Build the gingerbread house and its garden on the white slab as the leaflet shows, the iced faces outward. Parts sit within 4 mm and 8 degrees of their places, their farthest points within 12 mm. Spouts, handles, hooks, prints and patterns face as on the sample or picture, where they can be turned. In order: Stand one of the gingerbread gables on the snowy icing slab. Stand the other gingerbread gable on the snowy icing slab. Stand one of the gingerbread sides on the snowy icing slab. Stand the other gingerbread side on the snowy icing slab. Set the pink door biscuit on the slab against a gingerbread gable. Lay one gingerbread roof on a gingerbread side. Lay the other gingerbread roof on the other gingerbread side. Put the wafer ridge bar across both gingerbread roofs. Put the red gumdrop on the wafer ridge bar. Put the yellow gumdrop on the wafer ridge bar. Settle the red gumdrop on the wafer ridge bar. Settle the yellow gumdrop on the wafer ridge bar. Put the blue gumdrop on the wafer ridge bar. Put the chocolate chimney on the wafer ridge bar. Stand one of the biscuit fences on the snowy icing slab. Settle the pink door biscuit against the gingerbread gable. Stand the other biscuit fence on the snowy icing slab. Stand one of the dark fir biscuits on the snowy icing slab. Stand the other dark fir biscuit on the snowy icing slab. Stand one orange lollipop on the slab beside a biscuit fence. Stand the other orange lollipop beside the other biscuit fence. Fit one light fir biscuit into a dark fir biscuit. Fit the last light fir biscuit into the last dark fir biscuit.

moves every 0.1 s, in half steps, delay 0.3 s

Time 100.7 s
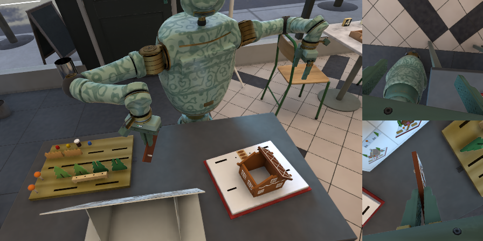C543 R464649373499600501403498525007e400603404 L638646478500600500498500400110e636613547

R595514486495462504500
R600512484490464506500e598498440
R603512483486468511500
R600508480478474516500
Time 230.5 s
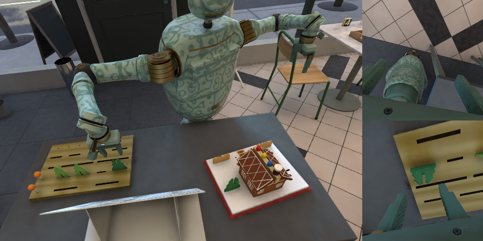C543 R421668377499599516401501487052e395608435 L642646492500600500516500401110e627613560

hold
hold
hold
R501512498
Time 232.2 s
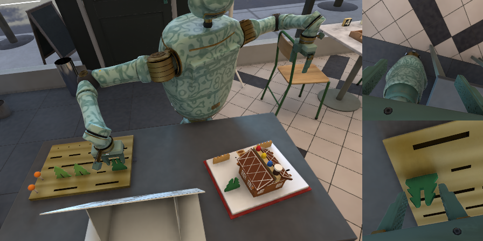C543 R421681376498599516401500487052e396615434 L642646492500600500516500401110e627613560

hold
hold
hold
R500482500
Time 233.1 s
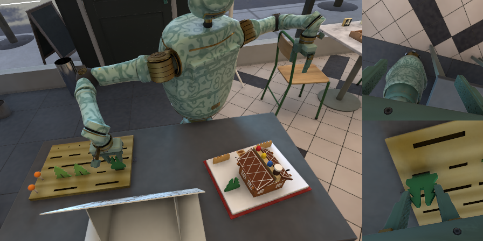C543 R421676376498599516401500487038e396613434 L642646492500600500516500401110e627613560

R568496485496464495500e503508459
R568500485496462495500e504510457
R568498485496462494500e506508454
R570496486496462494500e508508450
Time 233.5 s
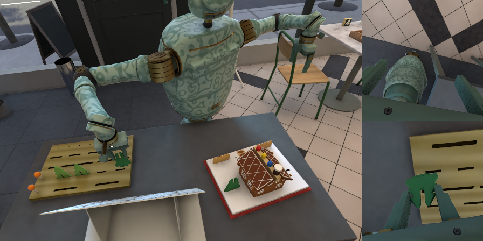C543 R430670374498599514405502470038e395611431 L642646492500600500516500401110e627613560

R570496486496462495500
R570496486496462495500
R570494486496462495500
R570492486494462495500
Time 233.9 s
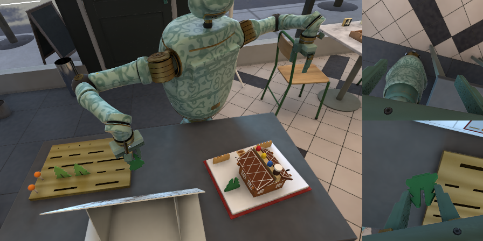C543 R445669371498599510417504444038e397612421 L642646492500600500516500401110e627613560

R569490488494462495500
R569488488496462495500e527494438
R569486488496462498500e531494435
R571484489495462497500
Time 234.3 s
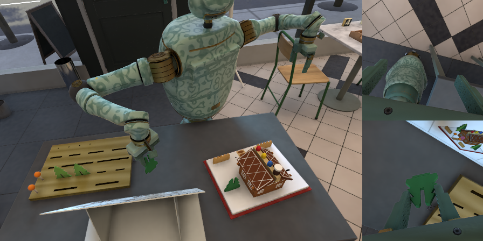C543 R460668368499600506436504423038e400611408 L642646492500600500516500401110e627613560

R570480491496462498500
R569478493497462496500
R569474493497462496500
R569470493498462499500
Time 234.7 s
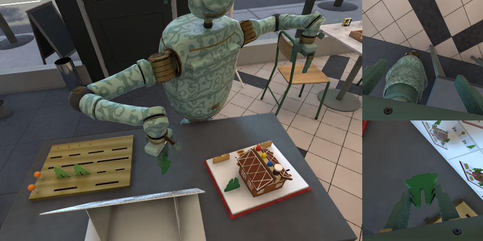C543 R475665366499600502461502408038e407609393 L642646492500600500516500401110e627613560

R570466495498462499500
R571464494499462497500
R570462495501462498500
R569462497500462500500
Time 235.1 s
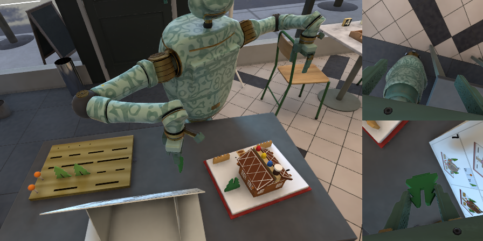C543 R490659364499600501489501401038e417604379 L642646492500600500516500401110e627613560

R569464497498462499500e565466461
R569464497498462499500
R568464499498462499500
R570464500500462500500
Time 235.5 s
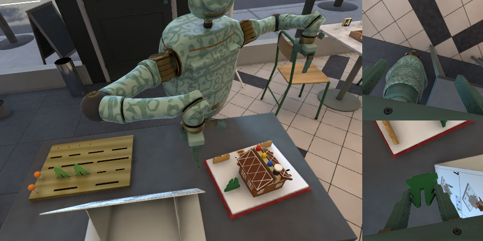C543 R505652364499600501518501402038e431598369 L642646492500600500516500401110e627613560

R570464500501462498500
R569466502499462497500
R569468502498462499500
R569470502498462499500
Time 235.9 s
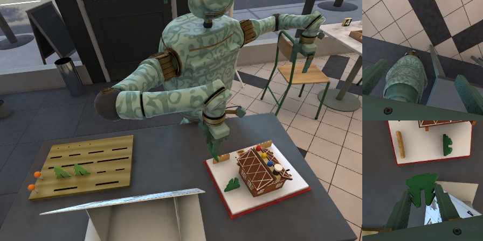C543 R520644363499600501545501411038e446592362 L642646492500600500516500401110e627613560

R569476502496462498500
R568480503496462500500
R568486503496462500500
R570488504494462499500
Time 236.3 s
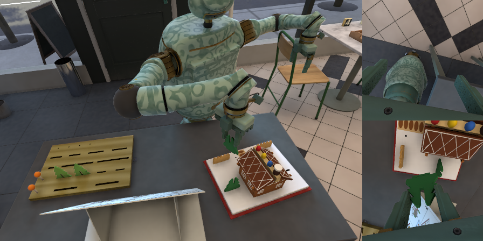C543 R533638363500600500566500425038e461588359 L642646492500600500516500401110e627613560

R570492504494462499500
R570494504494462499500
R568496503494462499500
R570496504494462499500
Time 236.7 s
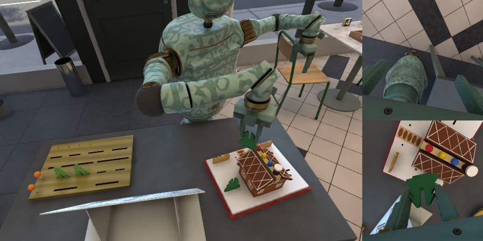C543 R550634364500600496587498450038e476586358 L642646492500600500516500401110e627613560

R569498506496464500500
R569502506495464502500
R569504506493462501500
R569506506493462501500
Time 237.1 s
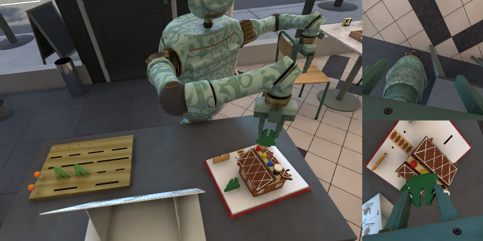C543 R566634365502600493597497477038e491588360 L642646492500600500516500401110e627613560

R567510505493462501500
R567518505493464501500
R563538505493468501500
R552560504493472501500
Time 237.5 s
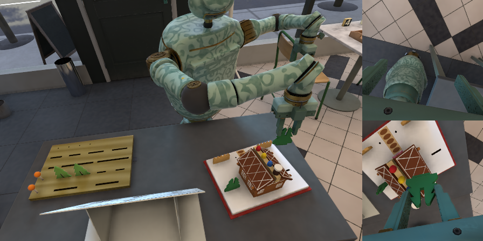C543 R581635366502599489600498505038e506591364 L642646492500600500516500401110e627613560

R535574502496480500500
R521582499498488499500
R508582497
R502580501498498499500
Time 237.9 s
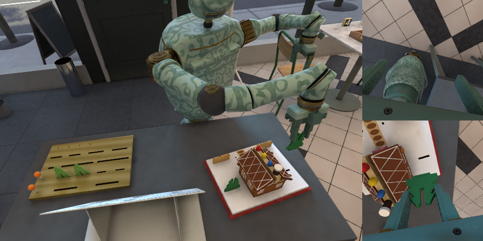C543 R593645367504599486596500528038e519599370 L642647492500600500516500401110e627613560

R500576500
R499574502
R498564499
R498548499
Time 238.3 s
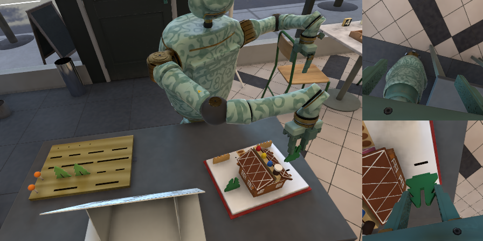C543 R595660367504599486595501532038e521611372 L642646492500600500516500401110e627613560

R500526500
hold
hold
R497498501
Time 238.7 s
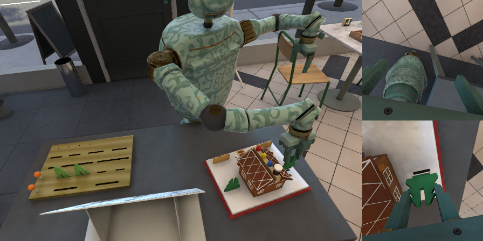C543 R595675367504599486595501532038e520619373 L642646492500600500516500401110e627613560

hold
hold
R499506502
R499514502
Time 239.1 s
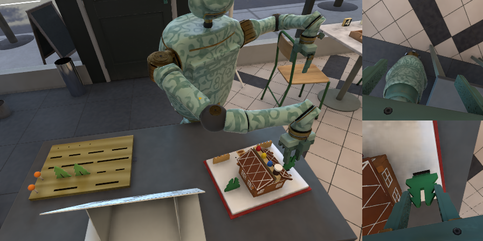C543 R595675367504599486595500532038e520620373 L642646492500600500516500401110e627613560

R500516500
R500516500
R499514502
R499516502
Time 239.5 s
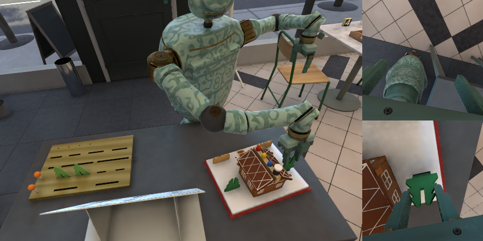C543 R595677367504599486595500532038e520621373 L642646492500600500516500401110e627613560

R498520499
R498522499
R498518499
hold
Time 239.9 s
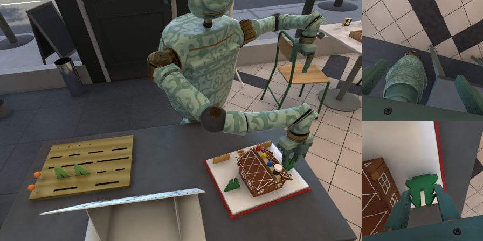C543 R595679368505599485595500532039e520622374 L642646492500600500516500401110e627613560

hold
R498510499500500500510
hold
hold
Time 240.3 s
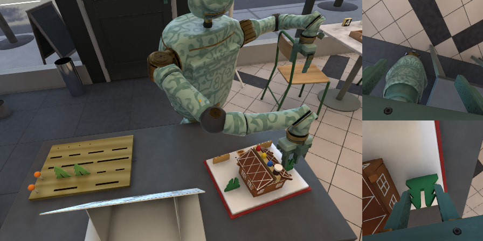C543 R595681368505599485595500532039e520623374 L642646492500600500516500401110e627613560

hold
hold
hold
hold
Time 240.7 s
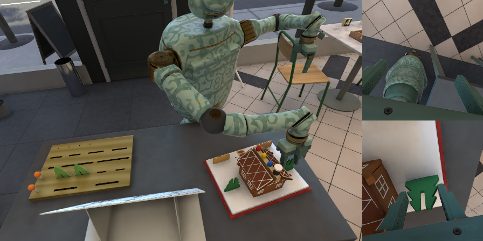C543 R595682367505599485595500532049e520624374 L642646492500600500516500401110e627613560

R500478500
R500454500
R499436502
R499426502
R497410501
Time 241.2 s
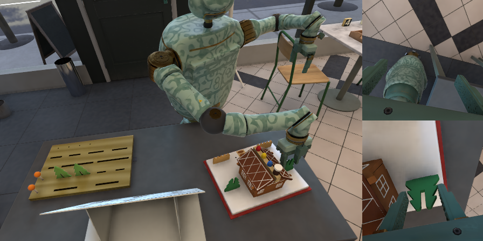C543 R595681367505599485595500532049e520623374 L642647492500600500516500401110e627613560

R491398500502502501500
R467404499503512499500e473434475
R438420498504520497500
R410452496505528498500
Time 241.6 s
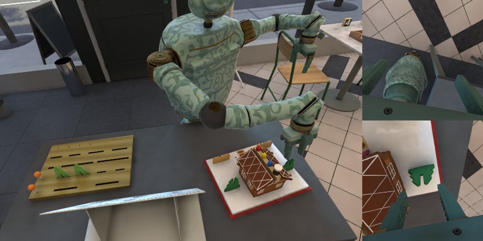C543 R595665367505599485595500532049e520614372 L642647492500600500516500401110e627613560

R393480494505534498500
R386496493505536498500
R384502494505536498500
R386506495507536499500
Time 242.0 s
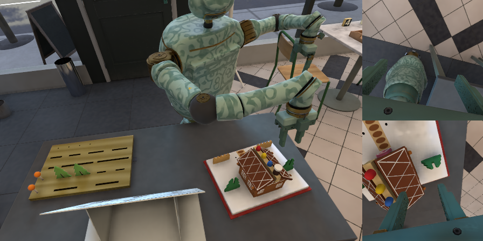C543 R583648367505599487598498519049e509602364 L642646492500600500516500401110e627613560

R386508495507536499500
R386512495507536499500
R386516495505536498500
R387518496504536500500
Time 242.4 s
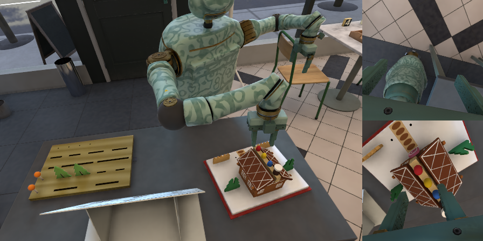C543 R559648365504599489600495492049e486599357 L642646492500600500516500401110e627613560

R387520496506538501500
R387520496506538501500
R387520496504536500500
R385520497504536500500
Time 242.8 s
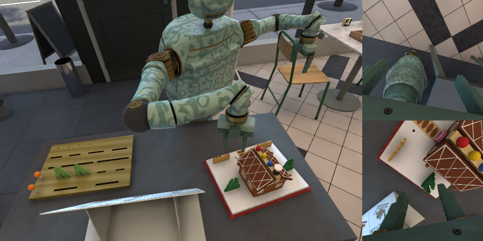C543 R538650365504600491595494470049e462600357 L642646492500600500516500401110e627613560

R385520497504536502500
R386520500504536502500
R386518500504536502489
R384516499503536504500
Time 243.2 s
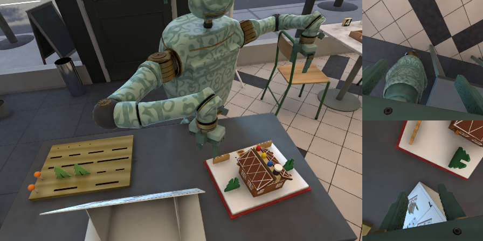C543 R511654364502600494581495442049e437602365 L642646492500600500516500401110e627613560

R384516499503536504500
R384514499500536504500
R384512499500536504500
R386510500498536504500e445508602
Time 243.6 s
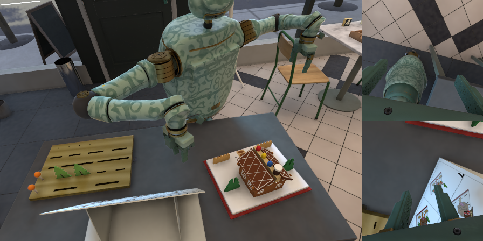C543 R487658363500600496564497423038e416604381 L642646492500600500516500401110e627613560

R385510502497536505500e455512601
R383508501495536506500e465508599
R383506501495536506500e475506593
R382504502495536506500e482508587
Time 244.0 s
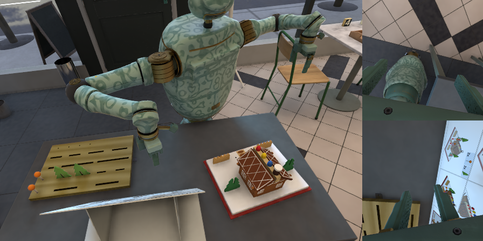C543 R463660363497600496541497409038e402605402 L642646492500600500516500401110e627613560

R382502502495536506500e488510579
R384502503493536505500e494510573
R384502503491536504500e499512563
R384500503491536504500e501516559
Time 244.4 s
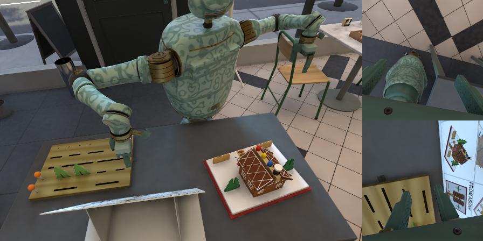C543 R438662363493600493516495401038e396608423 L642646492500600500516500401110e627613560

R384500503491536504500e503518547
R385500504491534504500e504518536
R385500504489534503500e505520530
R385500504489536503500e505522521
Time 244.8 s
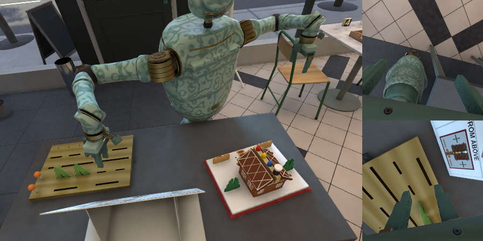C543 R413662364488599490489489401038e395611437 L642646492500600500516500401110e627613560

R384498503489536503500e504520513
R384498503489534503500e503516504
R383500505487534503500e502516496
R385498504487534503500e503520490
